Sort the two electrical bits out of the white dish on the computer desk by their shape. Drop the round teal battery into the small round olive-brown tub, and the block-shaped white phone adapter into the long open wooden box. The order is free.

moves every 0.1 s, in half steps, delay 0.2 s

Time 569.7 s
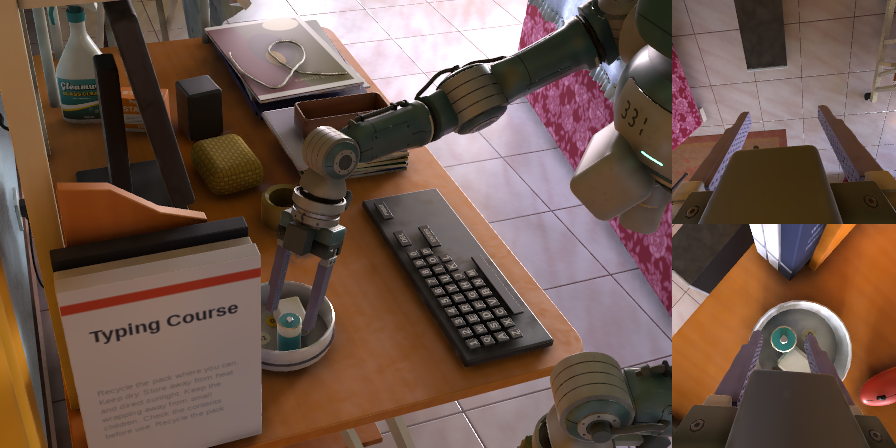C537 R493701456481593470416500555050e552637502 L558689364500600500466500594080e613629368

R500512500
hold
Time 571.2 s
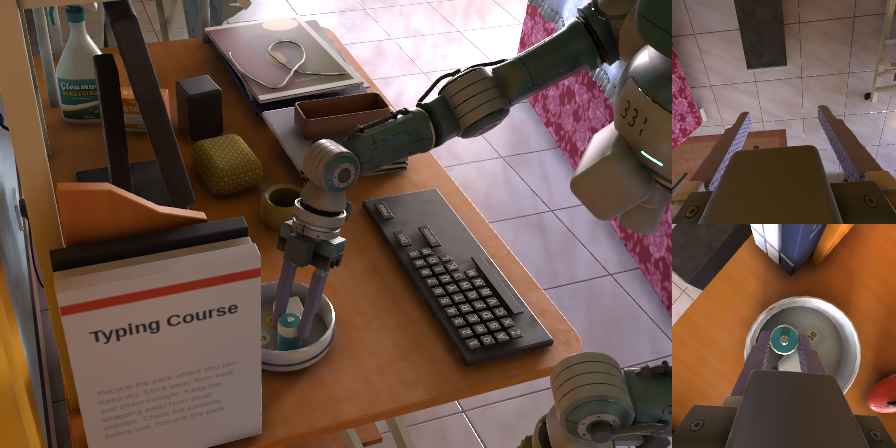C537 R493705456481593470416500555032e553637500 L558689364500600500466500594080e613629368

R499418516500502500500
R497422542500506500500
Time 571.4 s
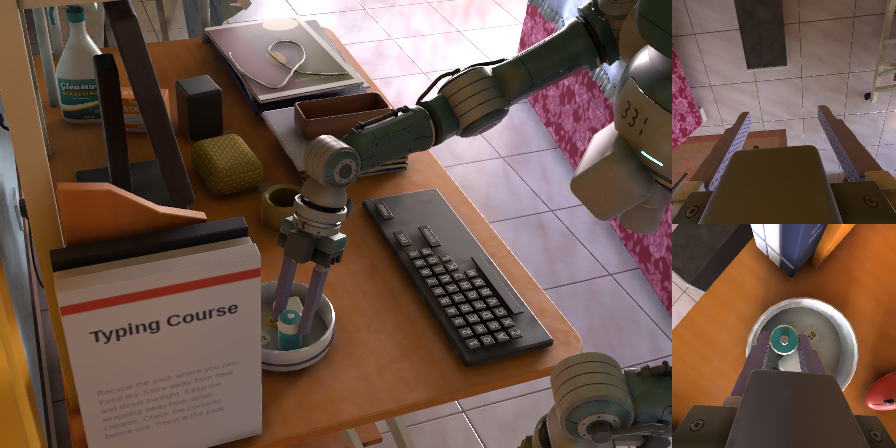C537 R493702456480593470416500555032e553638501 L558689364500600500466500594080e613629368

R494456578498512500500
R493488604498516500500
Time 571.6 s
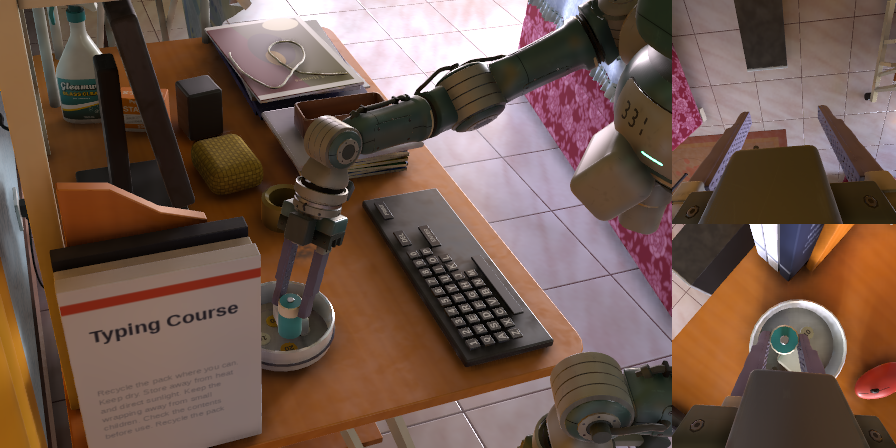C537 R493694457480593470417500555032e552638505 L558689364500600500466500594080e613629368

R493502614500518500500
R492506616502520498500
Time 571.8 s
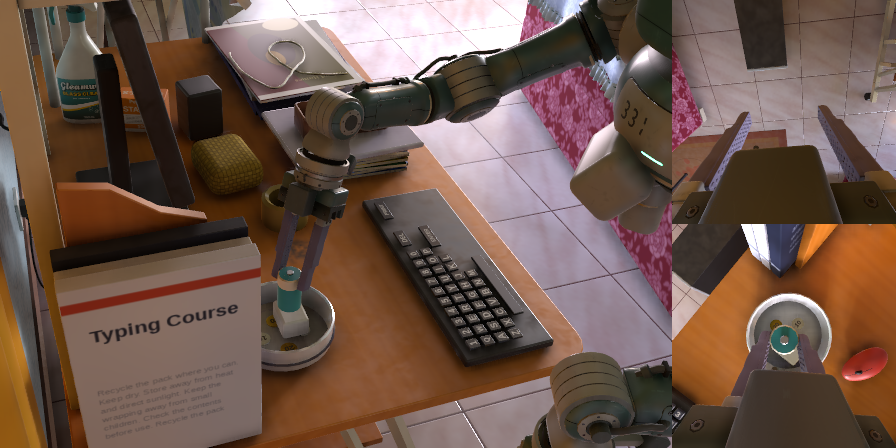C537 R492688464479593471419500558032e552638512 L558689364500600500466500594080e613629368

R492506616500518498500
R493506614500518500500
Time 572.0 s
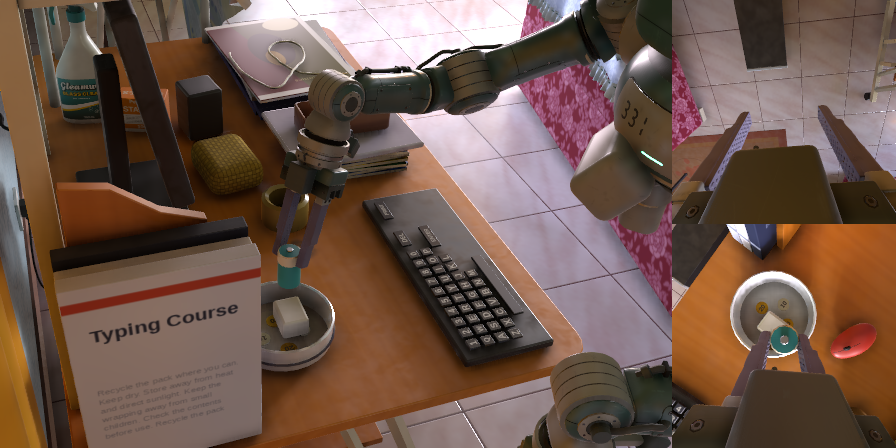C537 R492688476477593472423500563032e553640521 L558689364500600500466500594080e613629368

R493506612500518500500
R493506612500518500500
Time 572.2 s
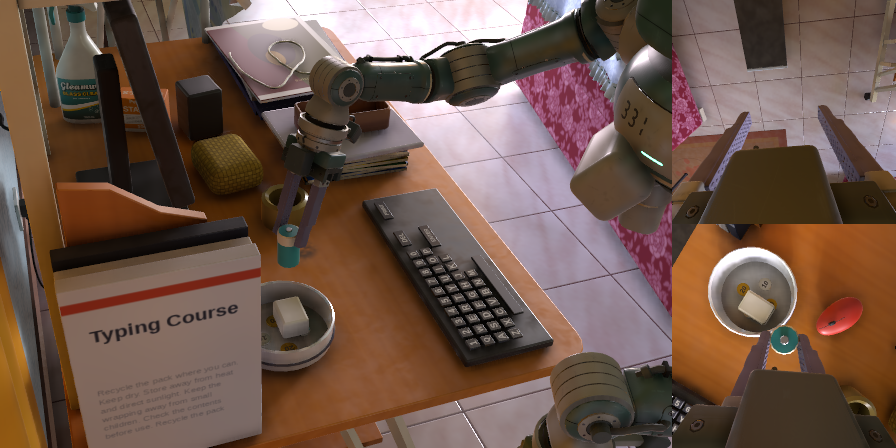C537 R491689488476593474427501569032e555641528 L558689364500600500466500594080e613629368

R491506614502518500500
R490506616502518500500
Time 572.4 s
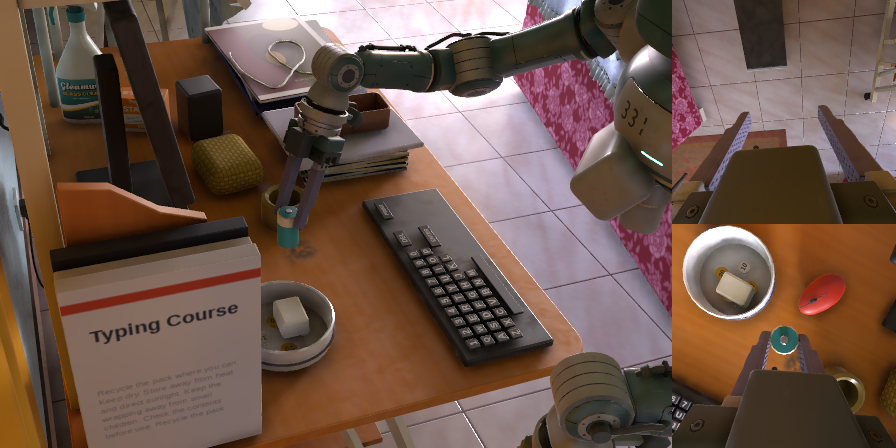C537 R491689500474593475432501573032e558640534 L558689364500600500466500594080e613629368

R491506614500518500500
R494506598500516500500
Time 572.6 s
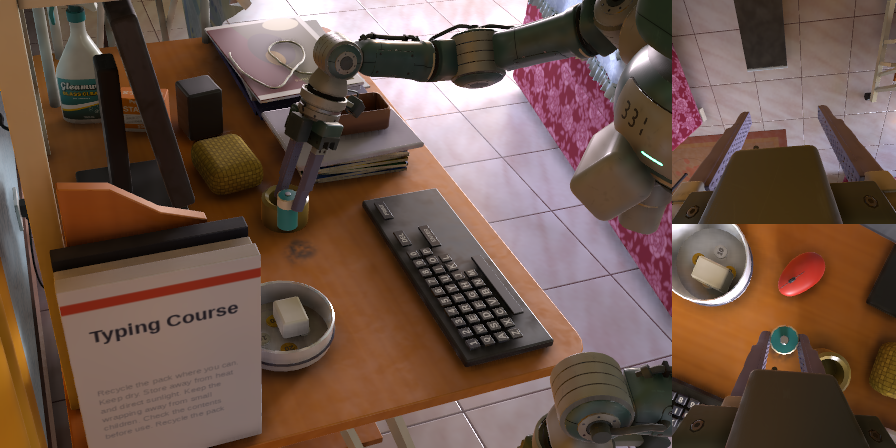C537 R490690512472593477437500577032e560639539 L558689364500600500466500594080e613629368

R496504574502514500500
R496502546
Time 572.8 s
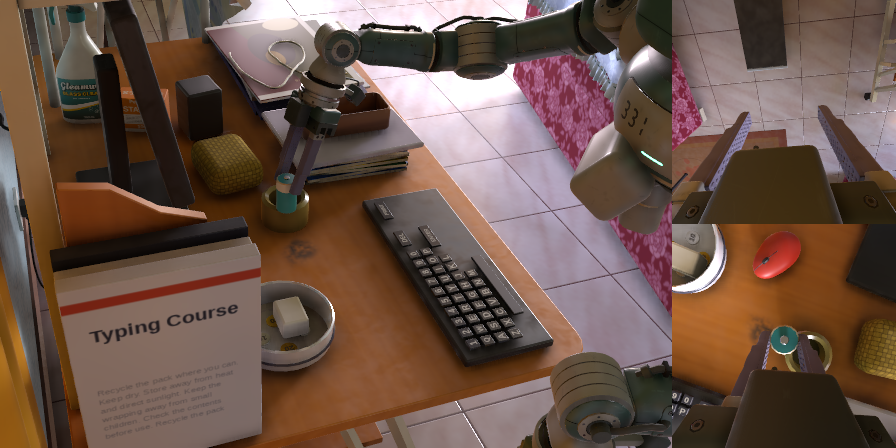C537 R489691524471593478442501581032e561638543 L558689364500600500466500594080e613629368

R498502520
hold
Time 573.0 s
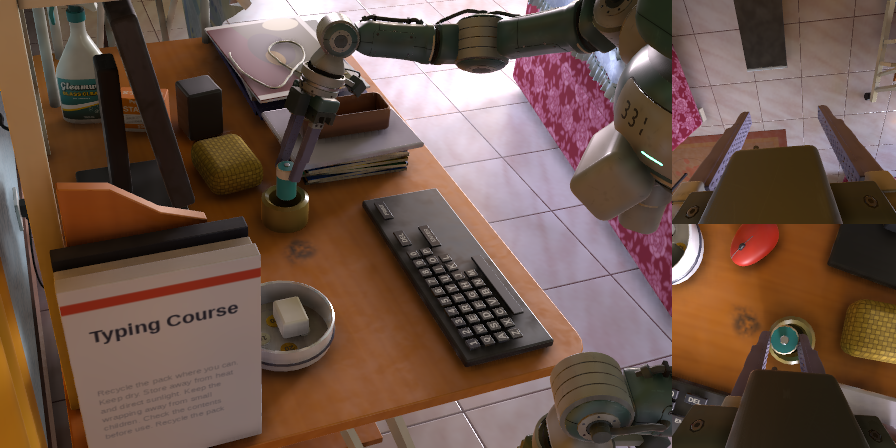C537 R488691532470593480446501584032e562637545 L558689364500600500466500594080e613629368

R500500500
hold
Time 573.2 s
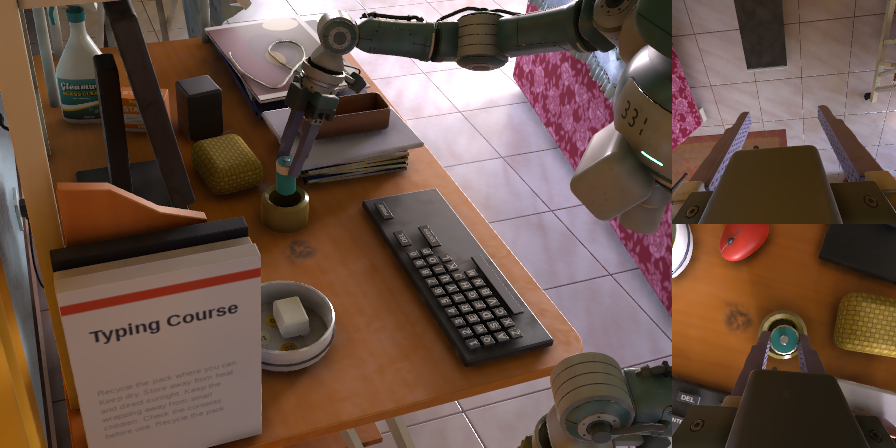C537 R488691535470593481447500585032e562636546 L558689364500600500466500594080e613629368

R500508500
R500524498
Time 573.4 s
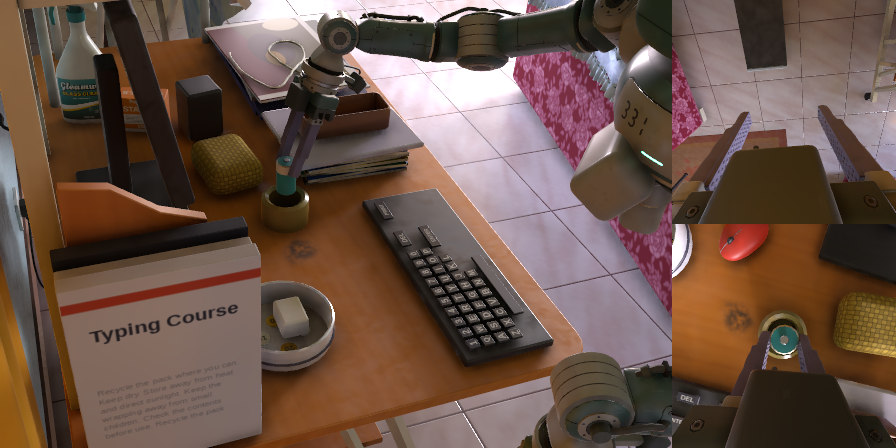C537 R488692535470593481447500585032e562636546 L558689364500600500466500594080e613629368

R500538498
R500544498
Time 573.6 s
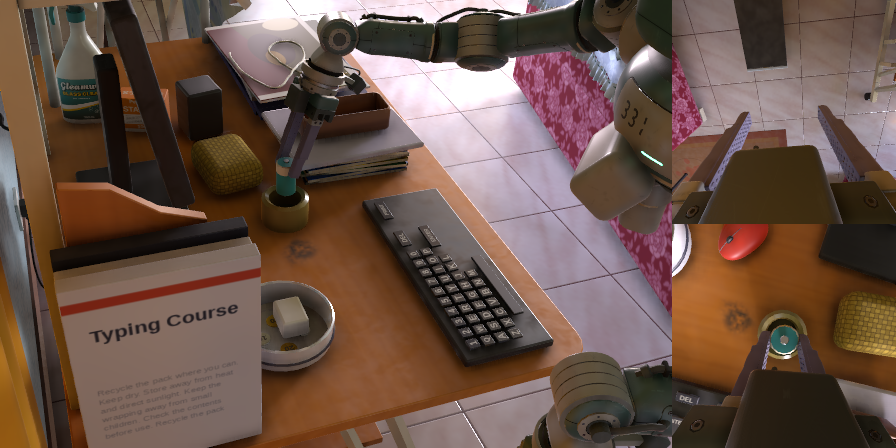C537 R488693535470593481447500585032e562636546 L558689364500600500466500594080e613629368

R498542498
R500534498
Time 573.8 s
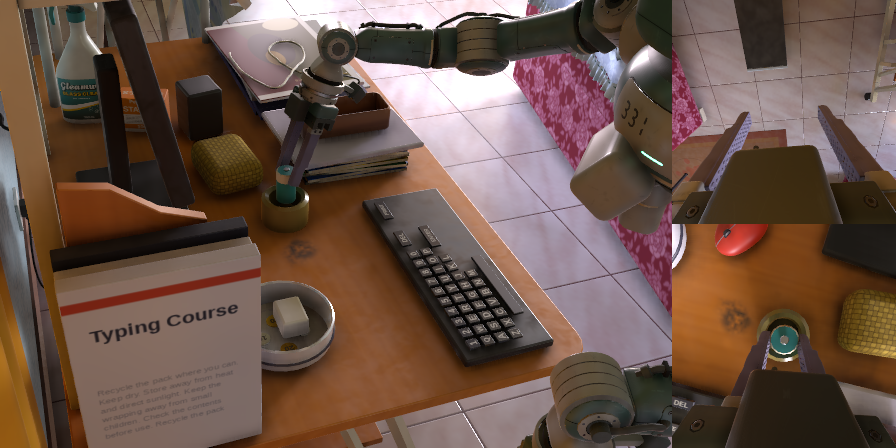C537 R488697534470593481447500585032e562638544 L558689364500600500466500594080e613629368

R500520500
hold
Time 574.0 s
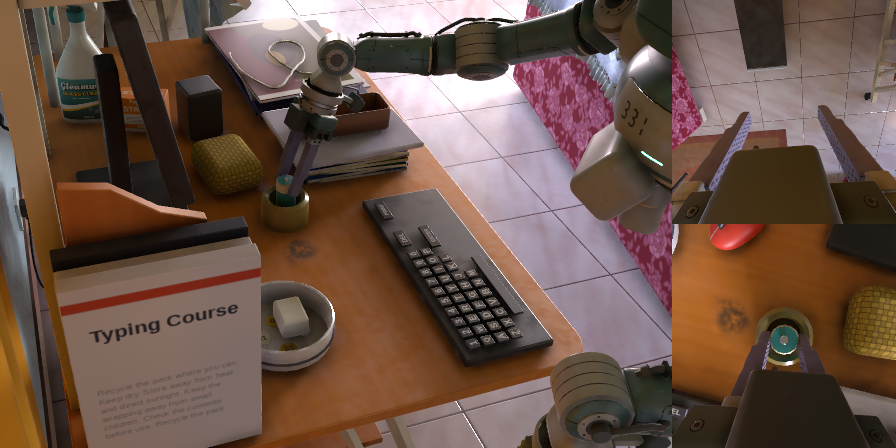C537 R488701534470593481447500585032e561639543 L558689364500600500466500594080e613629368

hold
hold
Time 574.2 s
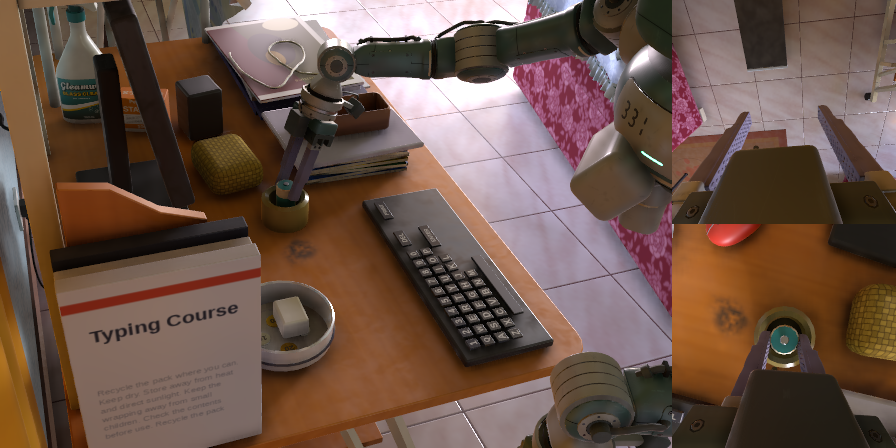C537 R488703534470593481447500585032e561639542 L558689364500600500466500594080e613629368

hold
R498500500500502500536
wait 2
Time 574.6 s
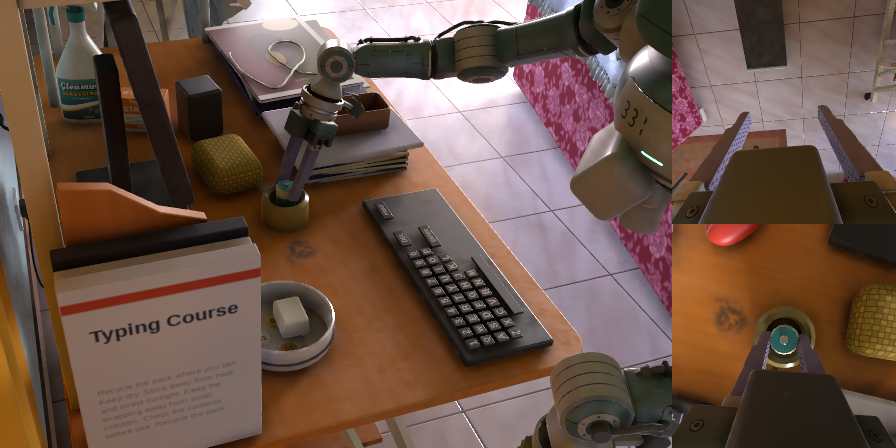C537 R488703534470593481447500585032e561639542 L558689364500600500466500594080e613629368

hold
hold
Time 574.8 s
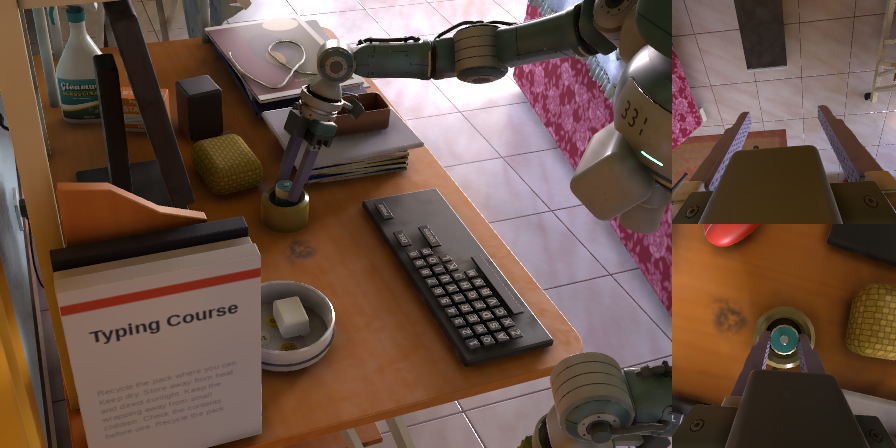C537 R488703534470593481447500585035e561639542 L558689364500600500466500594080e613629368

hold
hold
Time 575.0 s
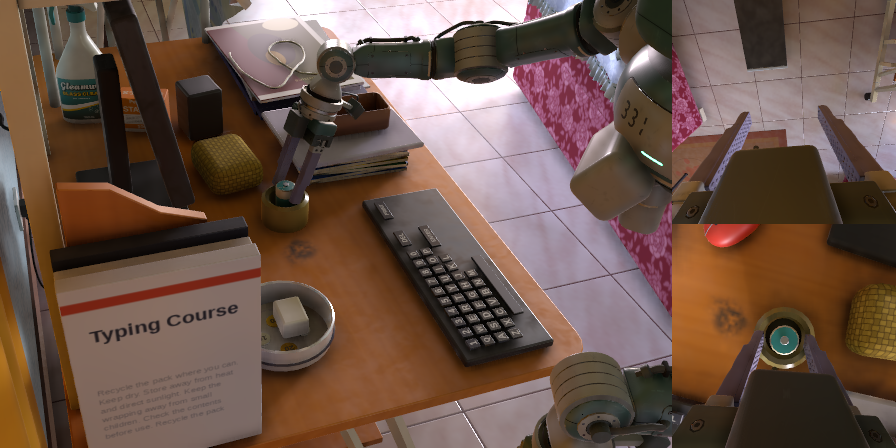C537 R488703534470593481447500585053e561639542 L558689364500600500466500594080e613629368

hold
R502496500
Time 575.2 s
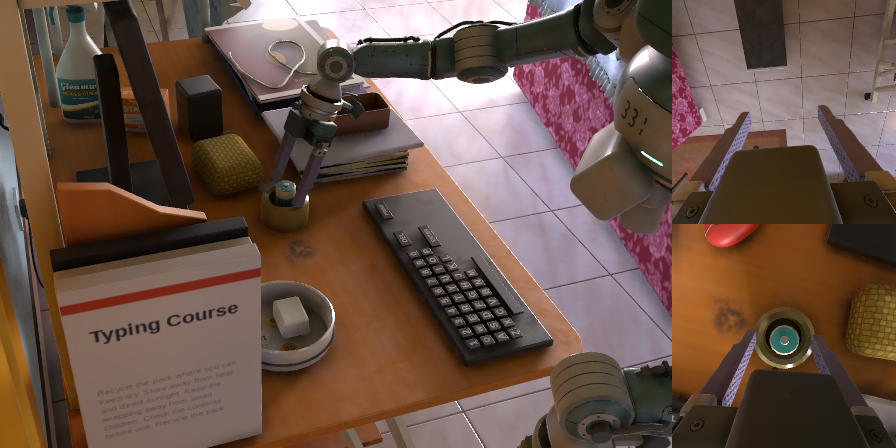C537 R488703534470593481447500585068e561639542 L558689364500600500466500594080e613629368

R500480500
R500462496
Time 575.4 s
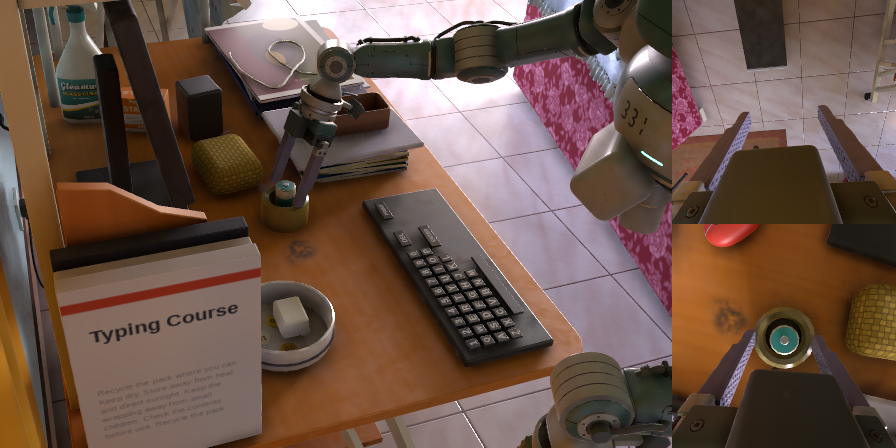C537 R488703534470593481447500585068e561639542 L558689364500600500466500594080e613629368

R500450472500502500500
R503450444500504500500
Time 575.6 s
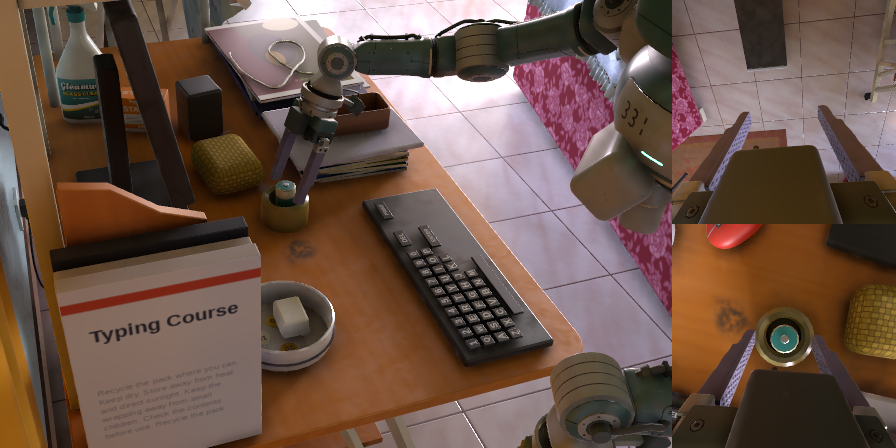C537 R488701534470593481447500585068e562639542 L558689364500600500466500594080e613629368

R505468414500508500500
R506490398498510500500e492514475
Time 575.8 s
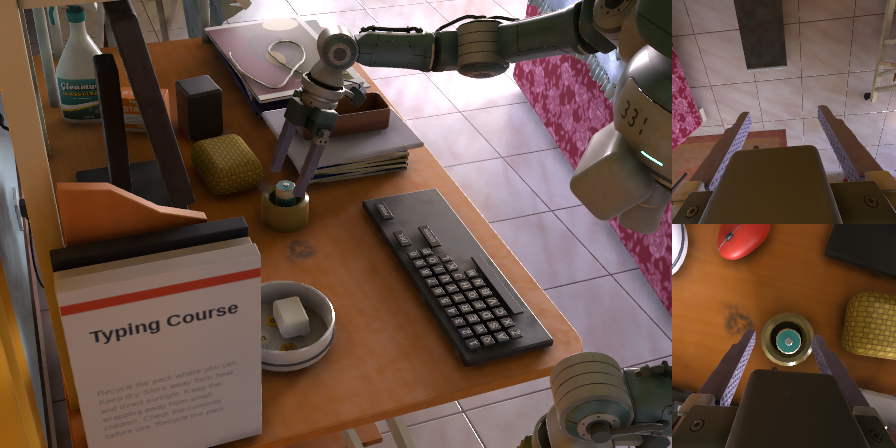C537 R488695531469593482448500586068e562638544 L558689364500600500466500594080e613629368

R507504390498510498500e487516463
R505506392500510498500
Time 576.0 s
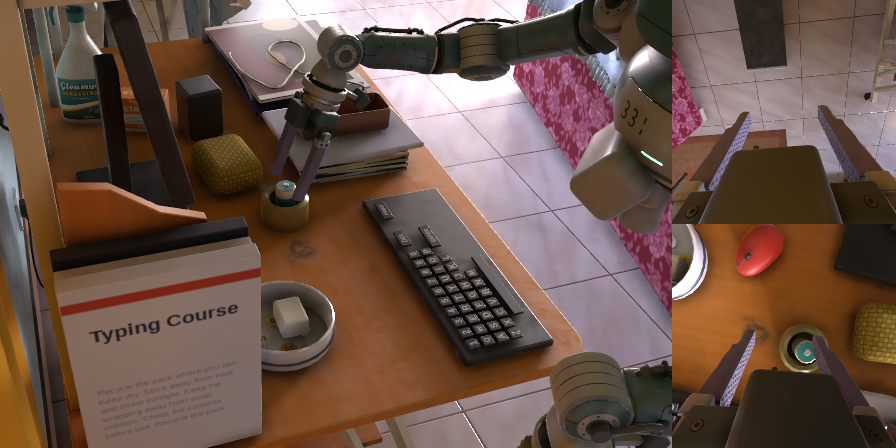C537 R489692521469593483451499587068e562639543 L558689364500600500466500594080e613629368

R505506392500512500500
R505506392500512500500
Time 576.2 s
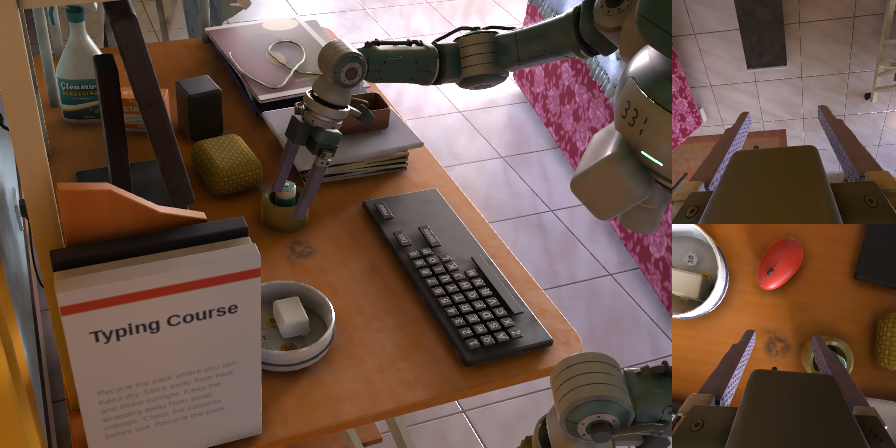C537 R489693510469594484454500589068e561641539 L558689364500600500466500594080e613629368

R507506392498510498500
R505506392498510498500
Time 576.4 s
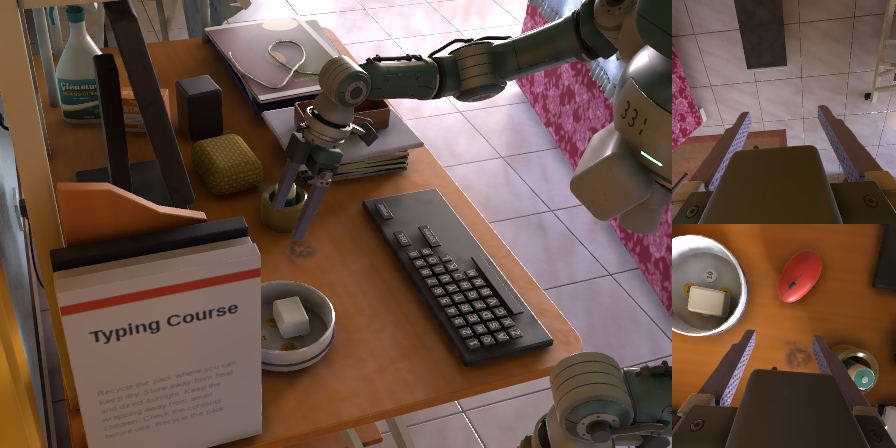C537 R490694499468594486458500591068e559643533 L558689364500600500466500594080e613629368

R505514394500510500500
R506522400500508500500
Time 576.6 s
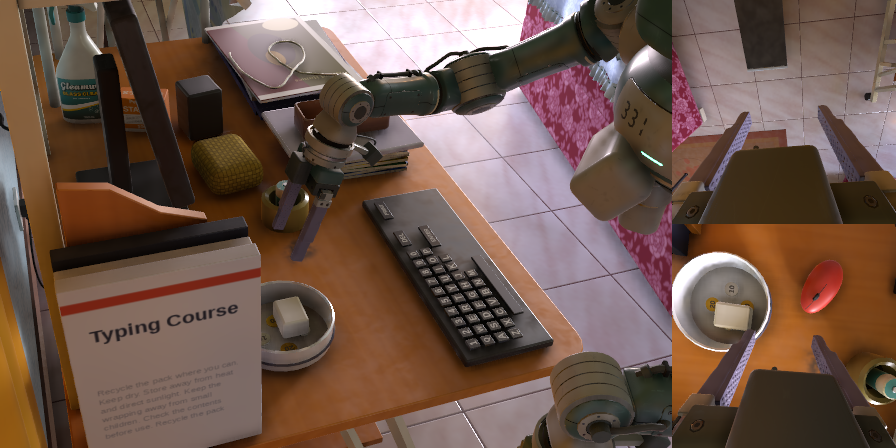C537 R490694487468594487462500592068e557644526 L558689364500600500466500594080e613629368

R506528424
R502526452500502500500
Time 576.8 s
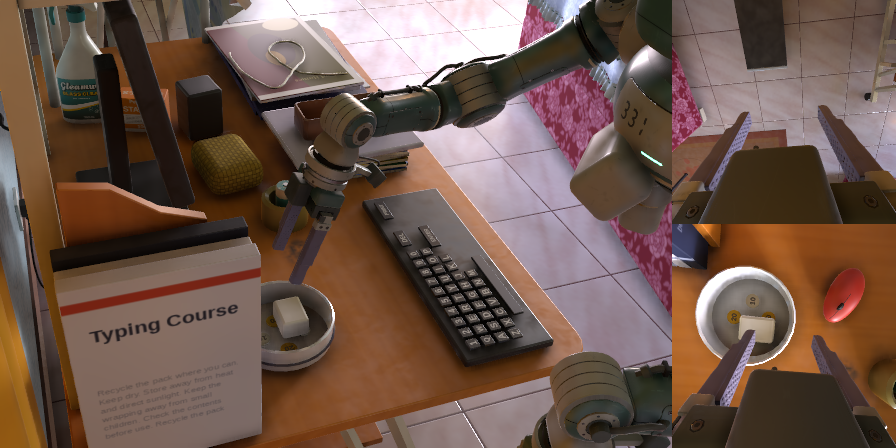C537 R491696476468594488465500594068e556644517 L558689364500600500466500594080e613629368

R500518476
hold
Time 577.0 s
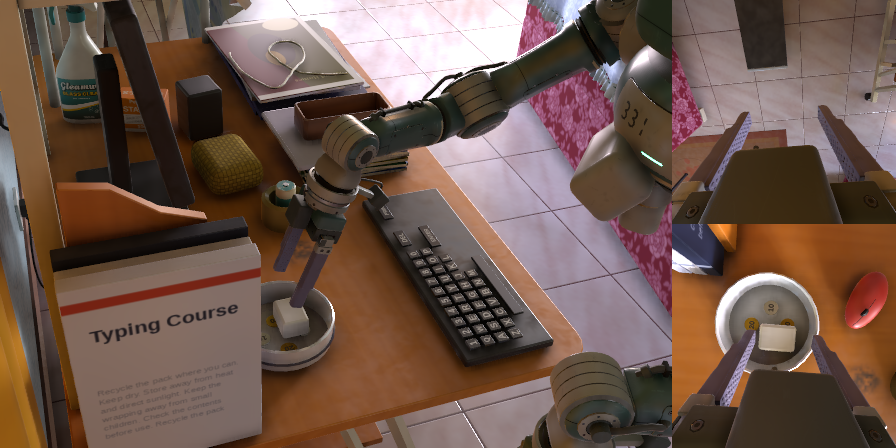C537 R491699469468594488466500594068e555644510 L558689364500600500466500594080e613629368

hold
hold
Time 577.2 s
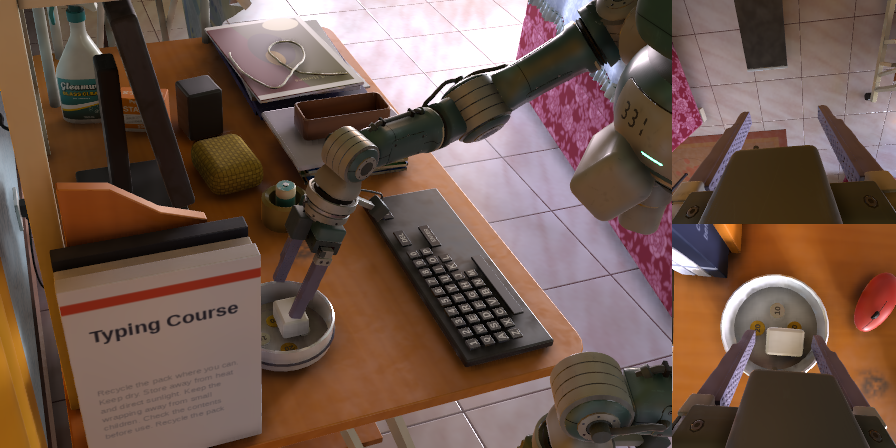C537 R491700467468594489467500594068e555644507 L558689364500600500466500594080e613629368

hold
R500516500
R500532500
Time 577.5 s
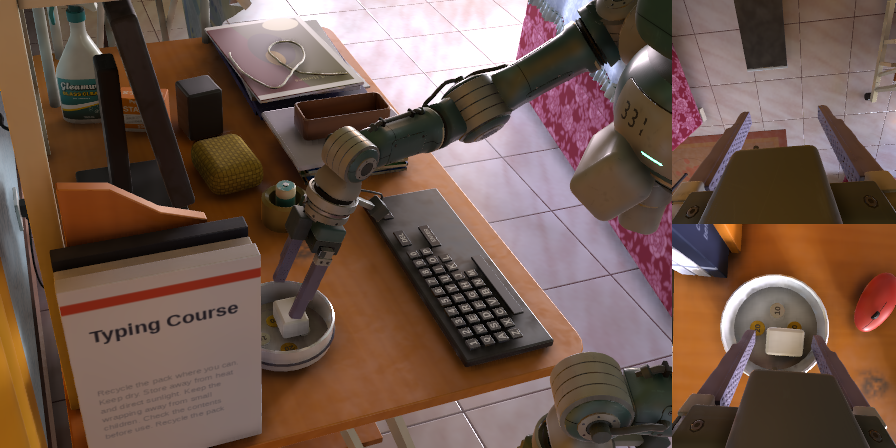C537 R491700467468594489467500594068e555644507 L558689364500600500466500594080e613629368

R500542500
R500540500
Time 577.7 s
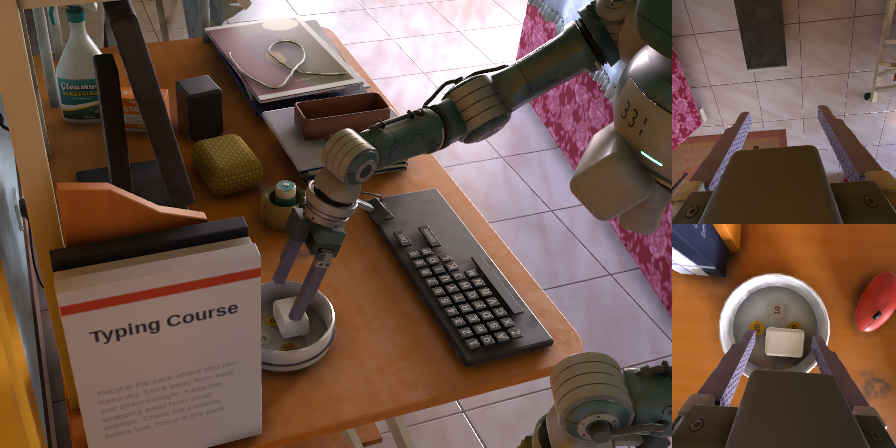C537 R491702467468594489467500594068e555644507 L558689364500600500466500594080e613629368

R500532500
R500524500
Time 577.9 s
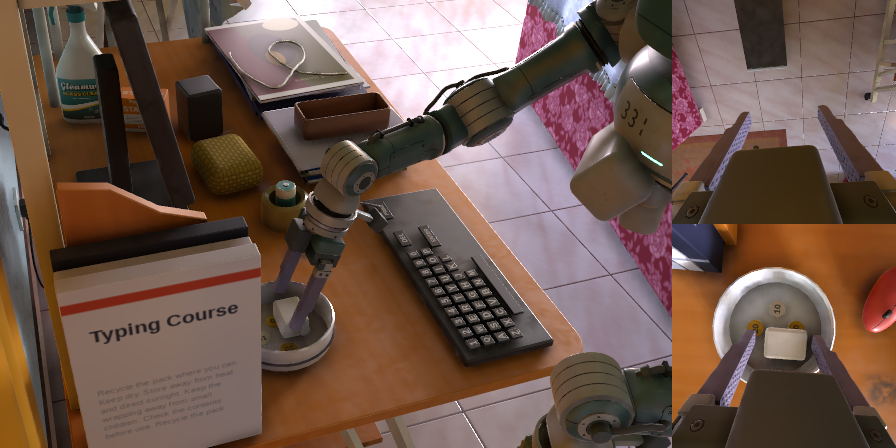C537 R491707467468594489467500594068e556644506 L558689364500600500466500594080e613629368

hold
hold
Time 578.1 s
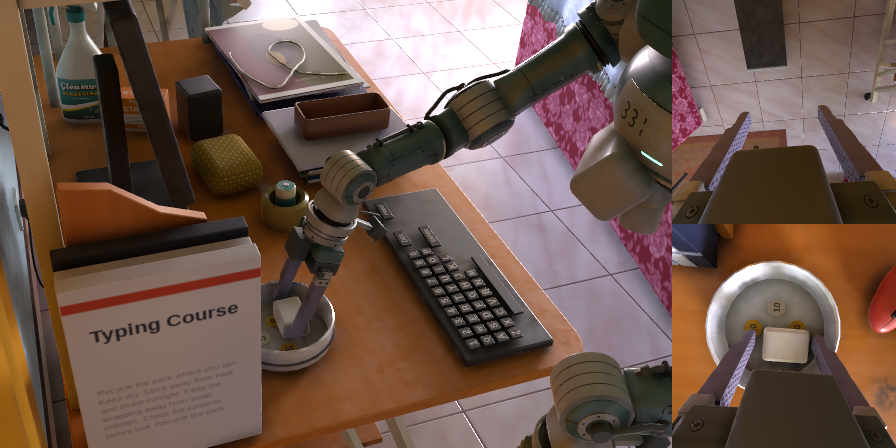C537 R491710467468594489466500594068e556645504 L558689364500600500466500594080e613629368

R500500500
hold
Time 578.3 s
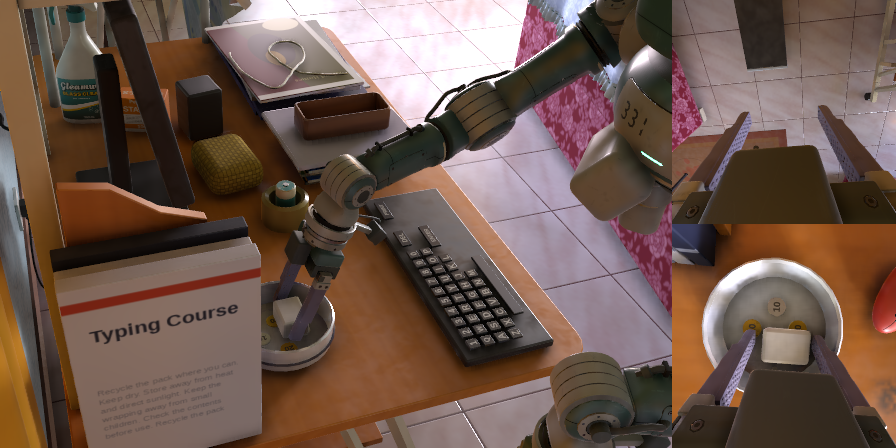C537 R491711467468594489466500594068e557645504 L558689364500600500466500594080e613629368

R500500500500498500460
R500500500500498500460
R500500500500500500460
hold
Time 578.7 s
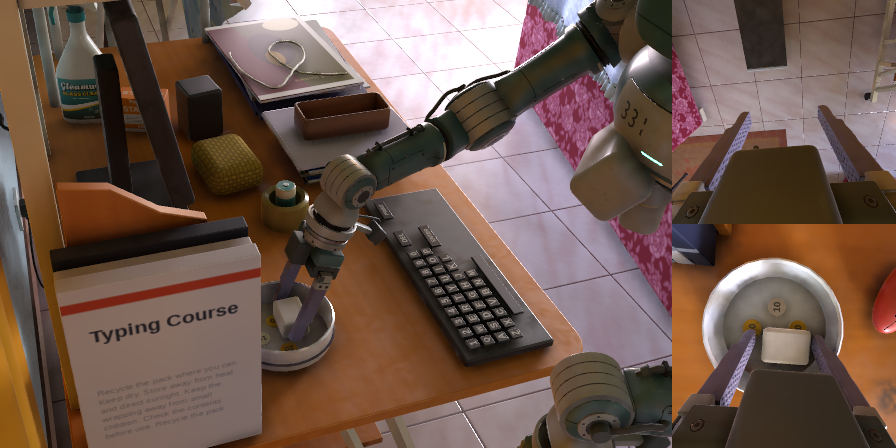C537 R491711467468594488466500594068e557645504 L558689364500600500466500594080e613629368

R500500500
R500500500500500500460
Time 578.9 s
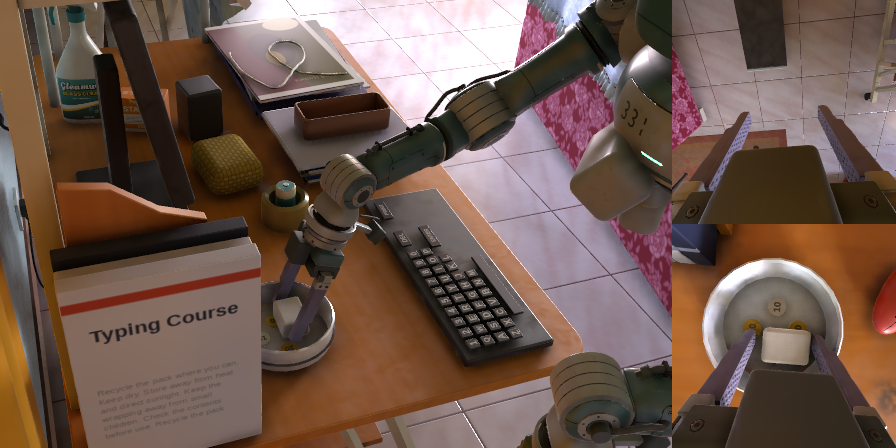C537 R491711467468594488466500594068e557645504 L558689364500600500466500594080e613629368

R500500500500500500490
R500500500500500500490
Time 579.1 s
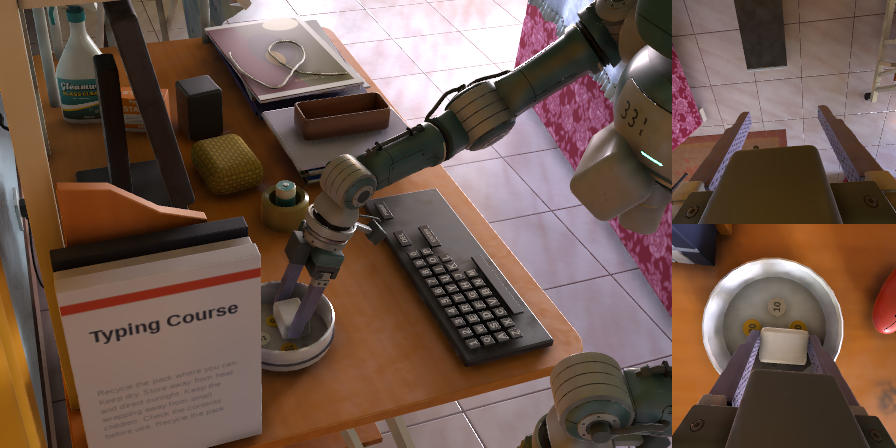C537 R491711467468594488466500594055e557645504 L558689364500600500466500594080e613629368

R500496500500500500490
R500480500
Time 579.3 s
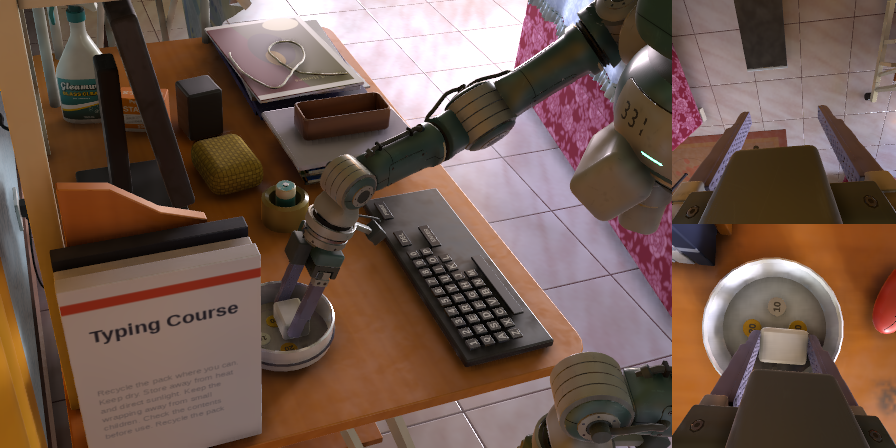C537 R491711467468594488466500594054e557645504 L558689364500600500466500594080e613629368

R500456500
R500428502
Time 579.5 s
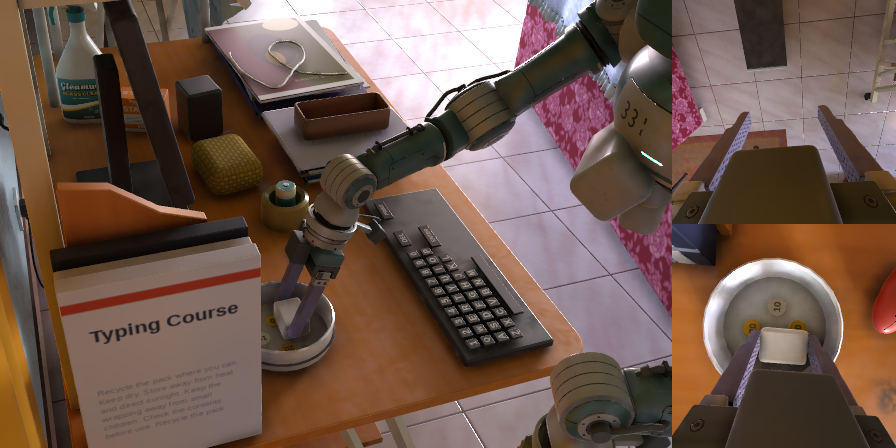C537 R492711467468594488466500594054e557645504 L558689364500600500466500594080e613629368

R501406510500504500500
R505406535500512500500
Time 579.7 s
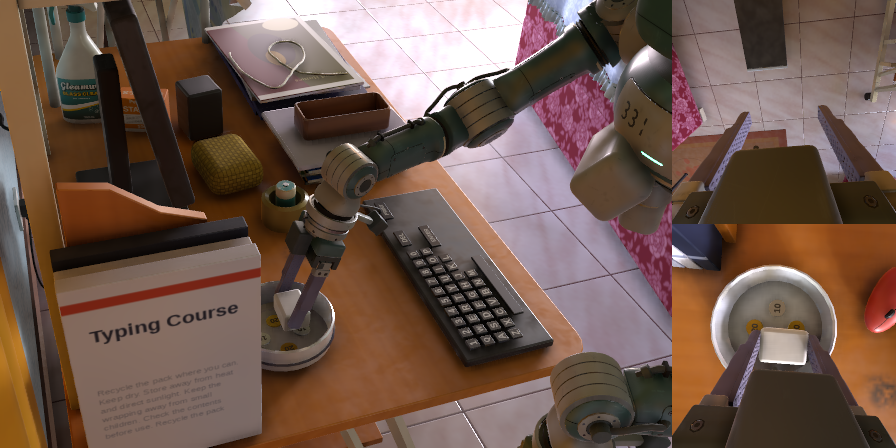C537 R492705467468594488466500594054e556645506 L558689364500600500466500594080e613629368

R513422563500522500500
R519454588500532498500
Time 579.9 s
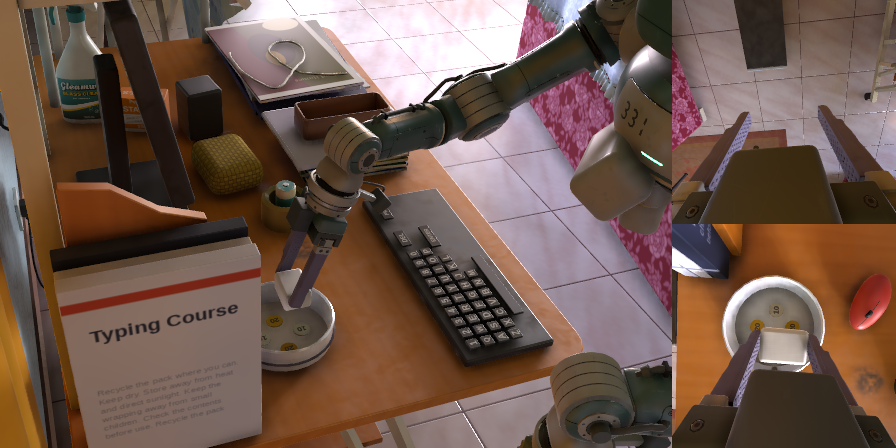C537 R492695469467594489468500595054e555644508 L558689364500600500466500594080e613629368

R522480602500536498500
R523492608500540498500
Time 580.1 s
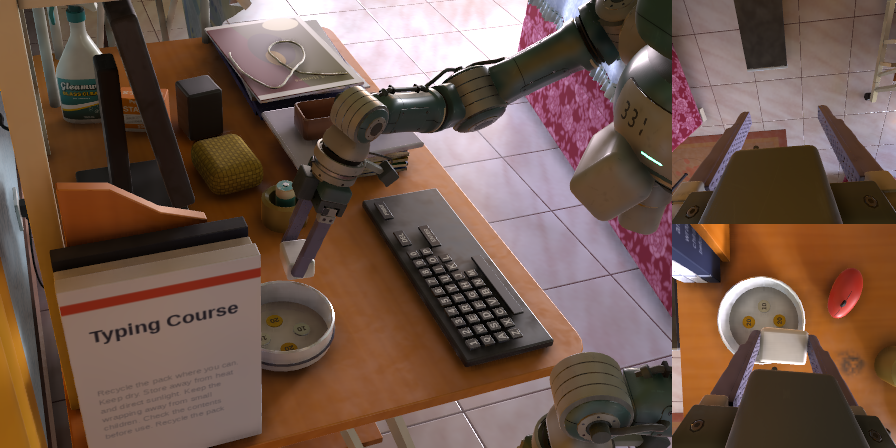C537 R493687476466594492476500597054e555644514 L558689364500600500466500594080e613629368

R525496610500540500500e526508572
R523496610500540500500
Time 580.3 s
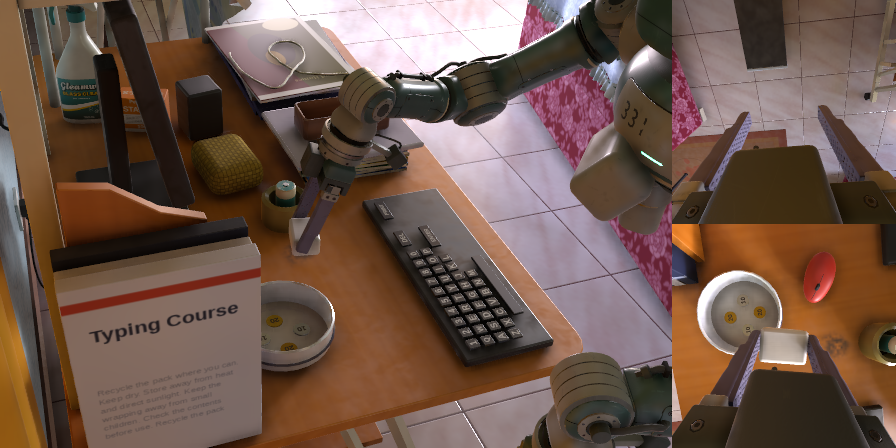C537 R496686487466594496489500599054e557645521 L558689364500600500466500594080e613629368

R523496608500540498500
R523496608500540498500
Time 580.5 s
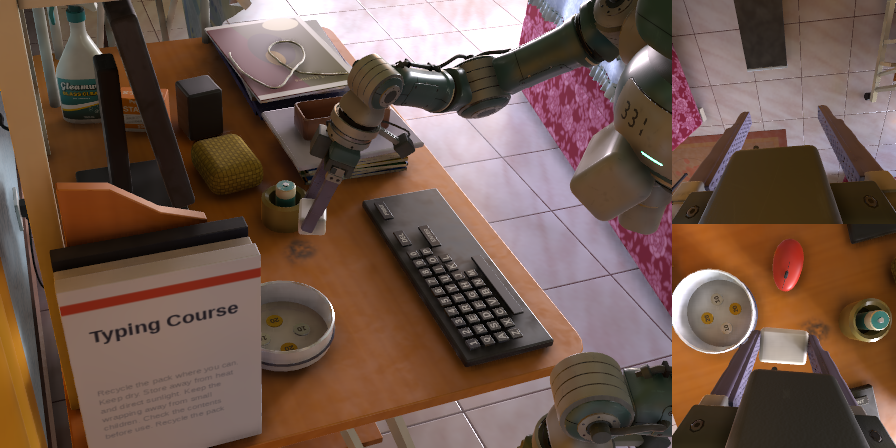C537 R498685498465594501504501600054e560647528 L558689364500600500466500594080e613629368

R523496606502538498500
R523496608502538500500
